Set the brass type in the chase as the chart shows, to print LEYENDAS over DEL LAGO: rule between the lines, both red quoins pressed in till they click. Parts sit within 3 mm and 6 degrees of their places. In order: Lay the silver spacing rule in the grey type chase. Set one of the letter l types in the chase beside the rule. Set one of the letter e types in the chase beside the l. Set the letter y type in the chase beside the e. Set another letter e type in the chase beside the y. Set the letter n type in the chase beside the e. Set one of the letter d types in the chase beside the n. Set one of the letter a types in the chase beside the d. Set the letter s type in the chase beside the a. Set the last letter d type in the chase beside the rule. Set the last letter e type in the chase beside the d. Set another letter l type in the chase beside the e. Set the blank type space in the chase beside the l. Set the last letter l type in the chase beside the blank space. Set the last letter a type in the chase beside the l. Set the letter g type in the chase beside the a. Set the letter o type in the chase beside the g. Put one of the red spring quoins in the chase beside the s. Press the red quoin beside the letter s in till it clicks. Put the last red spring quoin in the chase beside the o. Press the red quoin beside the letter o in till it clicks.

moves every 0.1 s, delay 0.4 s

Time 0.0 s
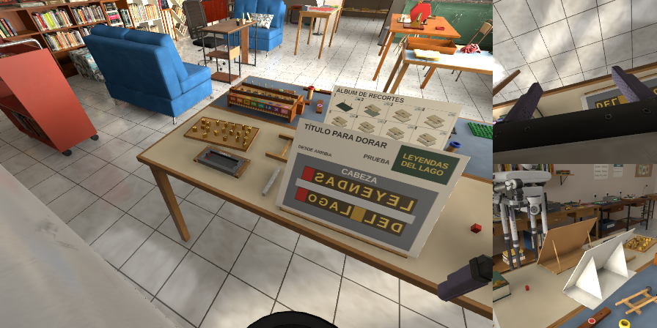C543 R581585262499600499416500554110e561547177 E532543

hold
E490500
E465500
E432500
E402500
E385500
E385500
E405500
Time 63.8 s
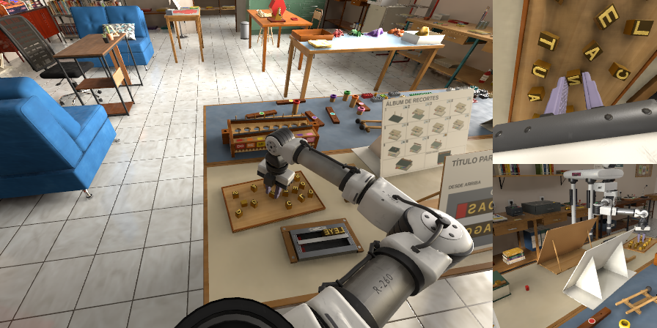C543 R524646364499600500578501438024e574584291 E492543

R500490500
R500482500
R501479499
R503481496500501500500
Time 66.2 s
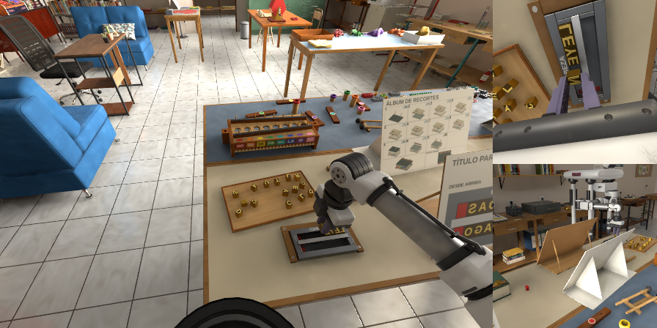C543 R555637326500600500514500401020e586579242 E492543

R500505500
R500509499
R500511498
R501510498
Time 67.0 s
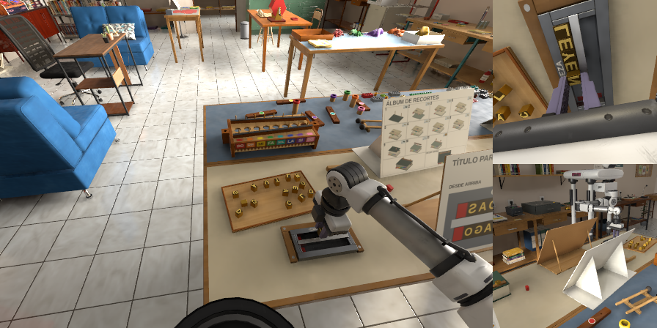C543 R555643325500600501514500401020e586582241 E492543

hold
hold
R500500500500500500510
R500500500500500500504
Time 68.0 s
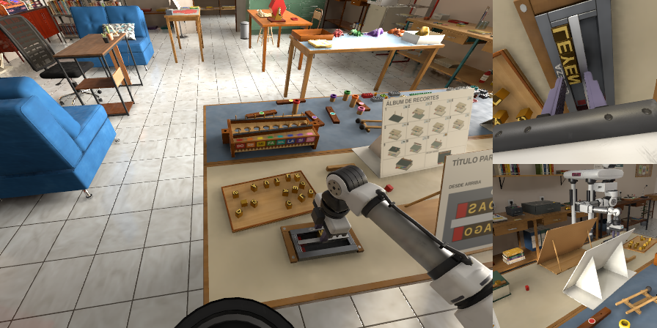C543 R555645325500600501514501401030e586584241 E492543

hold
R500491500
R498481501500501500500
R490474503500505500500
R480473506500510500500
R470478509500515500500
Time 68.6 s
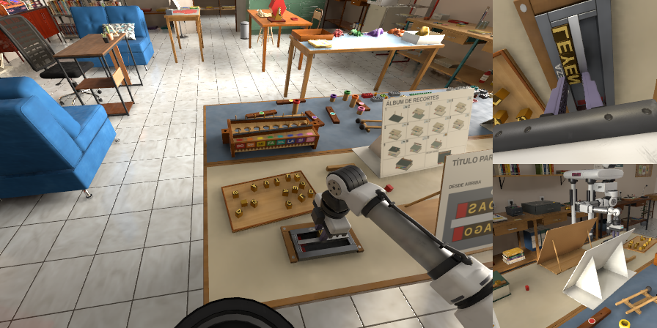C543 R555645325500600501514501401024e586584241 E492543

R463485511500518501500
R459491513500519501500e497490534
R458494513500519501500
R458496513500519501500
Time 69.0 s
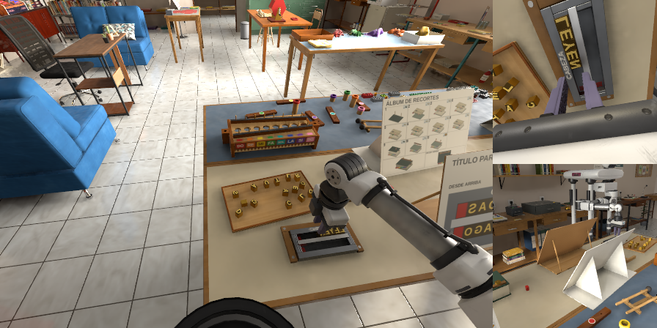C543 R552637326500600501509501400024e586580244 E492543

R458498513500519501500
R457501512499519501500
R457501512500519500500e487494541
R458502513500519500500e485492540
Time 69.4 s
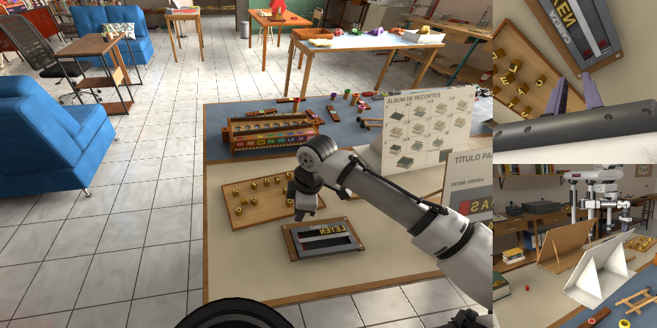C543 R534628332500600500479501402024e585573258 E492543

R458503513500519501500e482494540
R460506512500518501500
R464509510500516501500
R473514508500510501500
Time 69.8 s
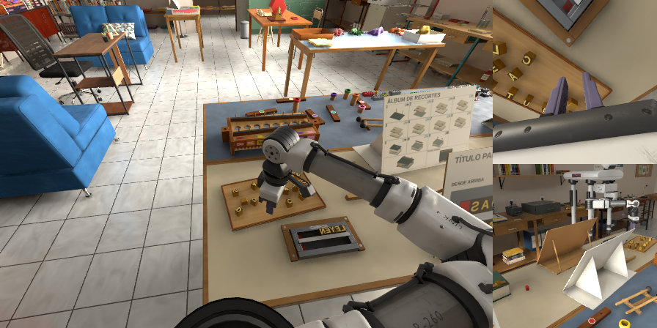C543 R517628338500600500453500412024e581572276 E492543

R482517506500505500500
R492518503
R497515500
R500508499
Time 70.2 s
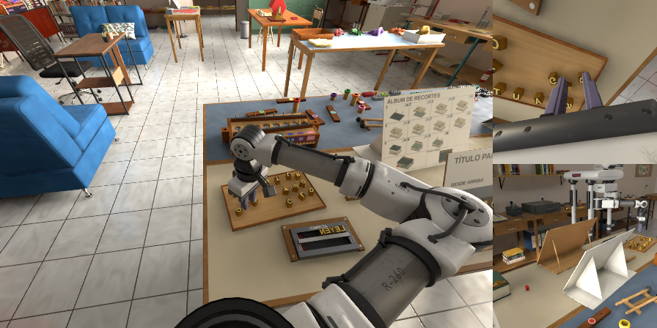C543 R500631343500600500432500427024e573571292 E492543

R500502500
hold
hold
R500506500501502501500
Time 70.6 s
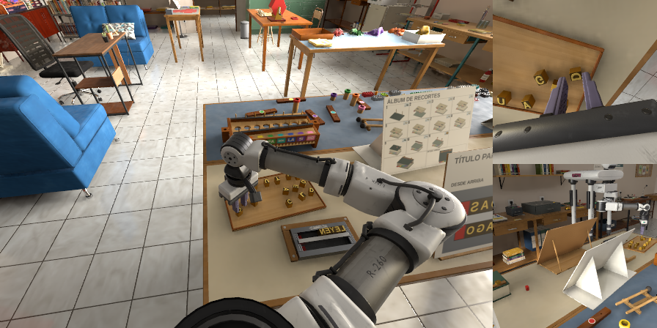C543 R495638345500600499428500430024e570575297 E492543

R499511500501503501500
R499513500e501503502
R500511501
R501506500
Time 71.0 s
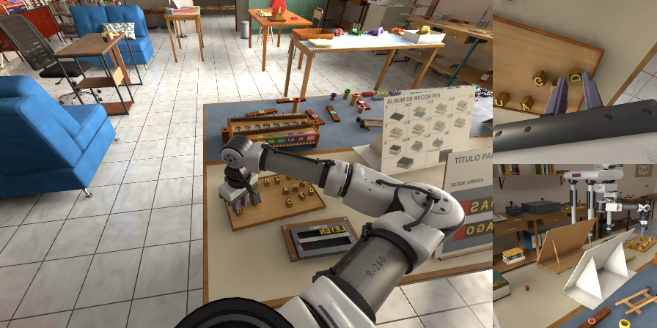C543 R495639345500600500428500430024e570576297 E492543

R500502500
hold
R500500500
R500500500500500500476
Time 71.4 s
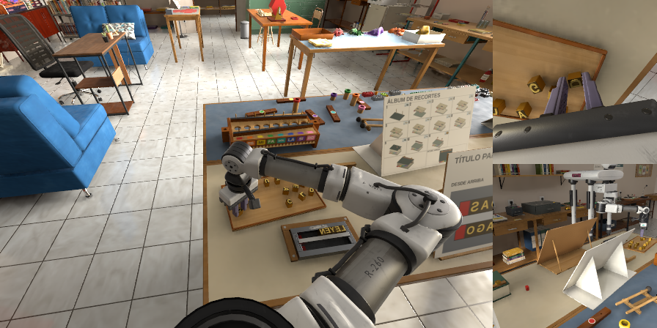C543 R495644345499600500426500432024e571577297 E492543

hold
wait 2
R500498500
R500490500
R501481500
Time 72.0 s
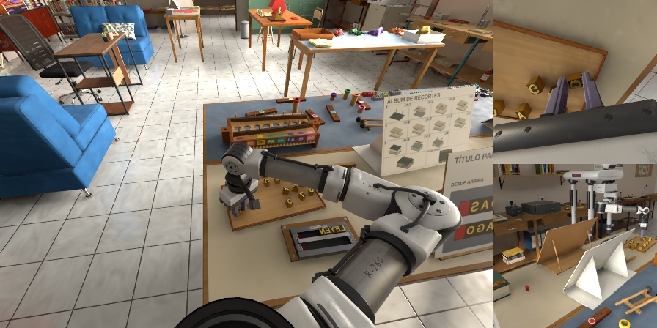C543 R495644345499600500426500432022e571578297 E492543

R503475499500502500500
R507474497500506500500
R516478495500516500500e508485485
R524485493500525500500
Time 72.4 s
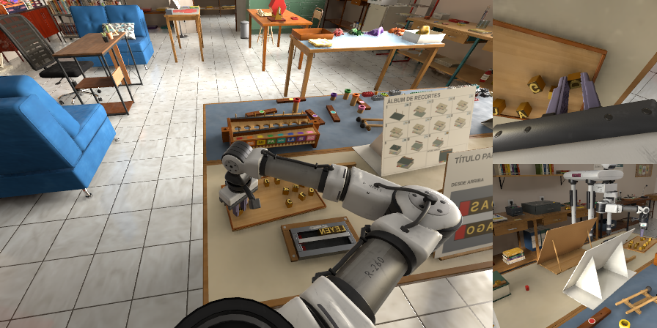C543 R495642345499600500426500432020e571577297 E492543

R529490491499531500500
R530494490499535500500
R531496490500536500500e513492470
R531497490500536500500
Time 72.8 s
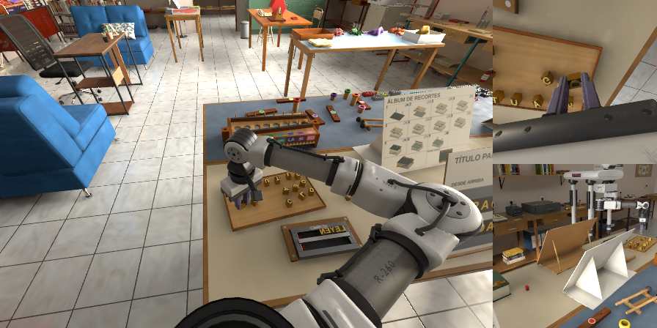C543 R498632343499600501419500441020e573572293 E492543

R531498490500536500500
R531499490500536500500
R531500490499535500500e509494469
R531500490499535500500e508494469
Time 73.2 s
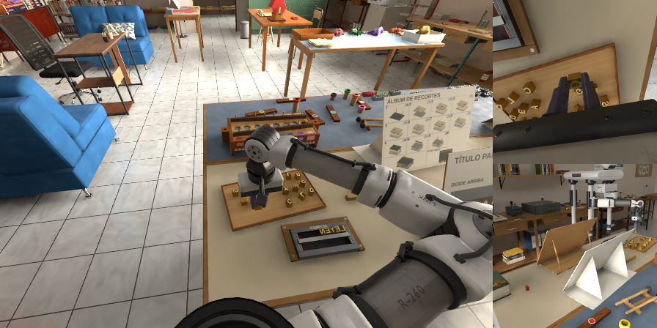C543 R511629339500600501401500487020e579569281 E492543

R531500490500536500500e506496470
R531501490500536500500e505497470
R531502490500536500500e504498471
R531503490500536500500e503496471
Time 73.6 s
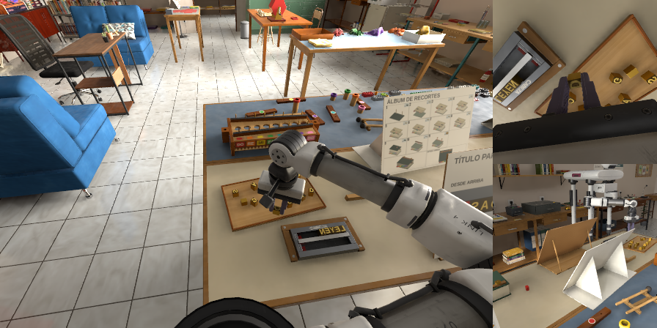C543 R524629334500600500408500539020e583567267 E492543

R529504490500533500500
R527506491500530500500
R523510493500522500500
R518513494500514500500
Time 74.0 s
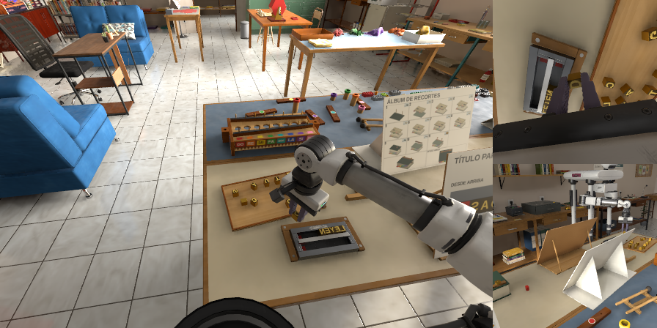C543 R537629330500600500441500581020e585566255 E492543

R510514496
R503513499
R500509500500500500500
hold
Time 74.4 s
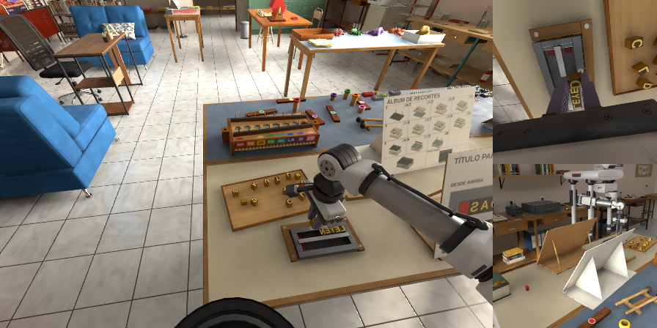C543 R548632326500600500480500598020e585567245 E492543

hold
hold
R500501501
R500504501e500498501
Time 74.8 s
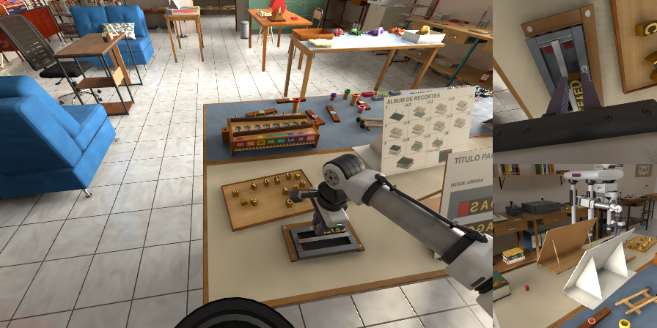C543 R551638325500600500486500599020e586570243 E492543

R500509499
R500512497
R500511498
R501507500
R501505501
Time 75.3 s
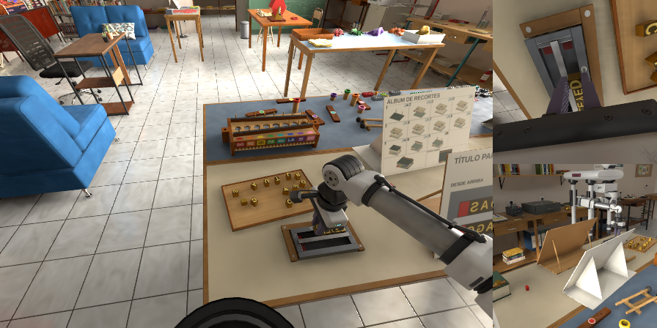C543 R551638325500600500486500599020e586569244 E492543

R501503501
hold
hold
R500500500500500500510
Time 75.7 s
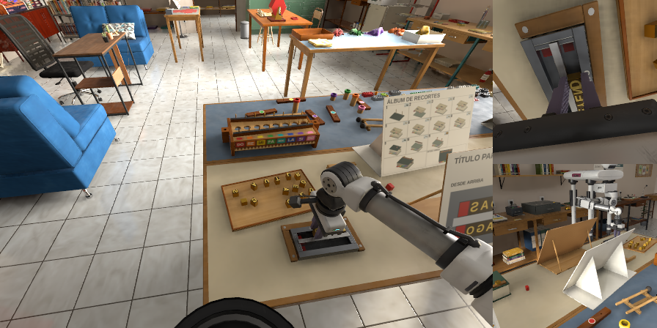C543 R551642325500600500486500599020e586571243 E492543

R500500500500500500504
hold
hold
hold
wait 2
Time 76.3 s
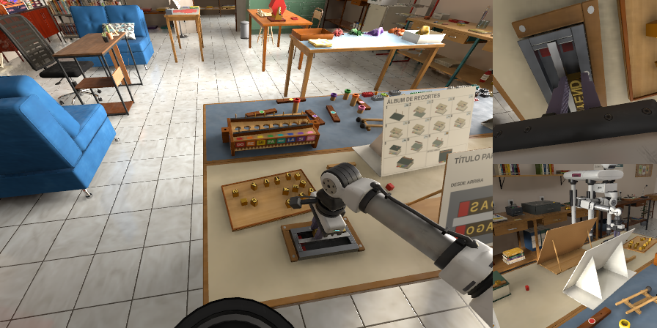C543 R551644325500600500486500599020e586572243 E492543

R500490500
R498480501
R493474508500497500500
R485473516500494500500e498485521
R475477527500491500500e496485537
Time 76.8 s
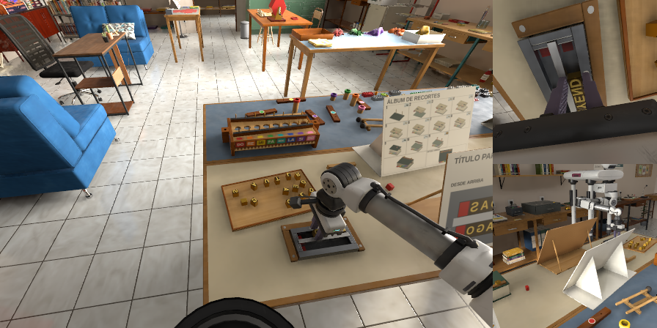C543 R551643325500600500486500599024e586572243 E492543

R468484535500488500500
R464491539500487500500
R463495540500487500500
R463498540500486500500e484500554
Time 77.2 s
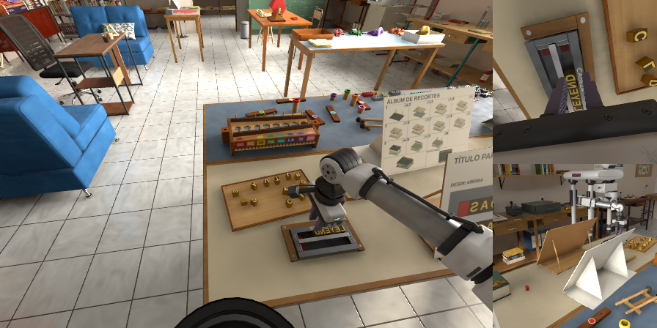C543 R548634328500600500482500598024e585567247 E492543

R463500540500486500500e481500552
R462502541501487500500e478502550
R463504540501487500500
R466506536500488500500
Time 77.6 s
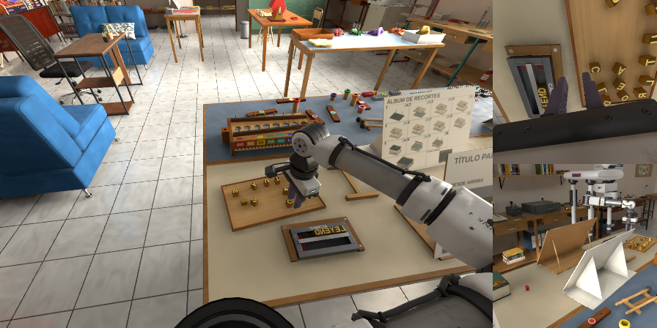C543 R536629342500600500466500594024e582565269 E492543

R470509532500490500500
R479514523501493500500
R488518514
R495518506e495506507
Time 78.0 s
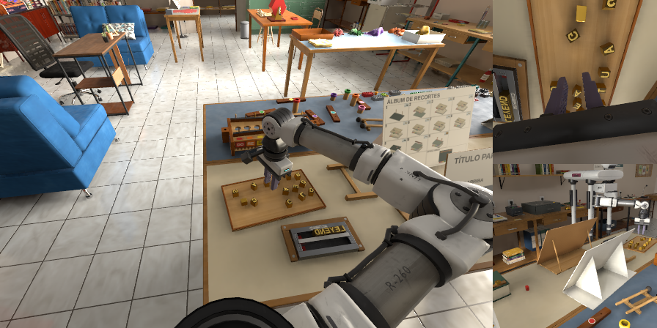C543 R518629362500600500446500584024e573566292 E492543

R498515502
R500508500
hold
hold
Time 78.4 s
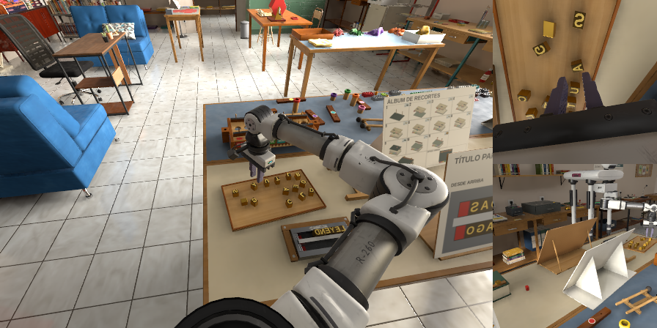C543 R509634372500600499437500578024e565571303 E492543

hold
R500505500500497500500
R499511500500494500500
R499513500500495500500
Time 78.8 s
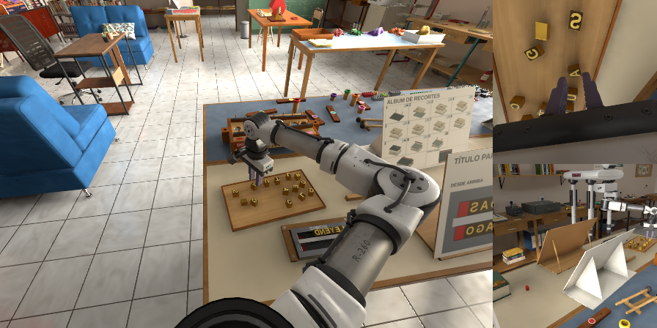C543 R509639373500600500437500578024e565572304 E492543

R500512500
R500507500
hold
R500500500
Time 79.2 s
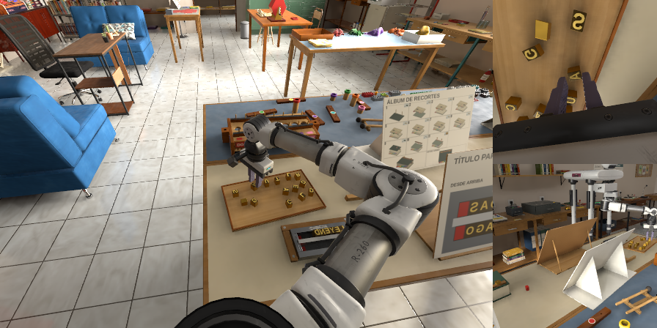C543 R508642373500600500433500575024e565574304 E492543

hold
R500500500500500500476
hold
hold
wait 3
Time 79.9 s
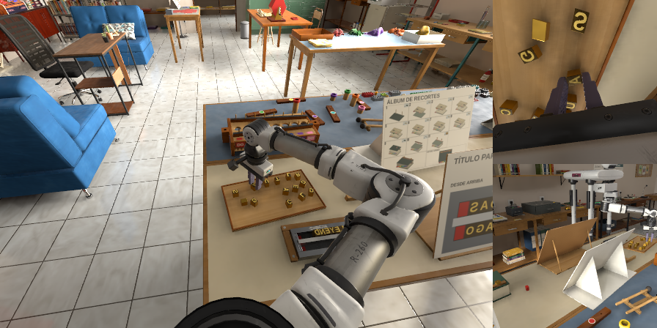C543 R508644373500600500433500574024e565576304 E492543

R500499500
R500490500
R501480499
R503474497500498500500e502485496
R505474494500493500500e504484493
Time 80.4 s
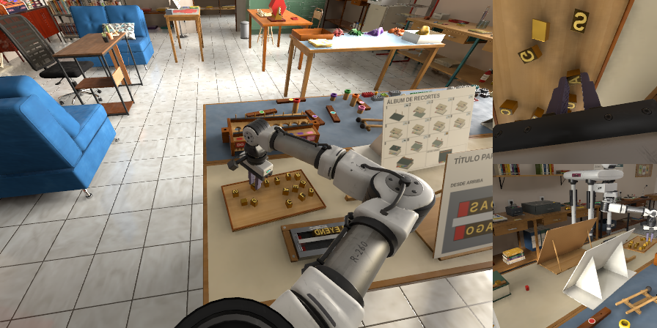C543 R508644373500600500433500574020e565576304 E492543

R510479488500483500500e509489487
R515485482500473500500e513494482
R518490478499467500500e515498479
R518494477499464499500e515500478
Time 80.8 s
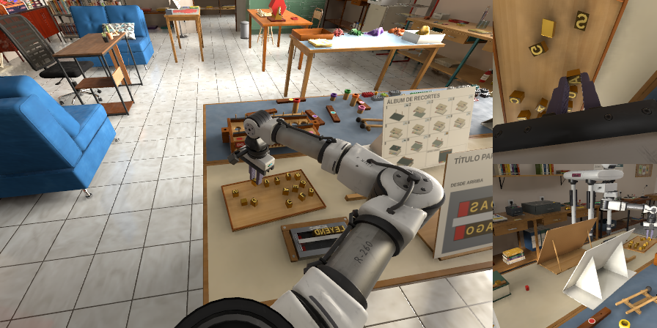C543 R509636372500600500431500573020e565572303 E492543

R518497478500463499500e516502475
R519497478500463500500e515501474
R519498477499463500500
R519499477500463500500
